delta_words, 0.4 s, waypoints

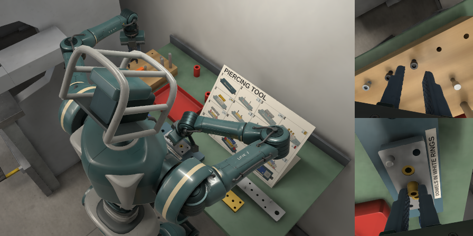R -29 1099 716, -24 93 27, -74 0 -67, 14. L -228 1048 1182, 0 100 1, 100 0 4, 27. Base. Camera 1160, -2 80 60, 100 2 0

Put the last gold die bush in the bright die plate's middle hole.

R right 2 down 4 near 2 tipaway 5 tipleft 5 close 14 L right 0 B500500500
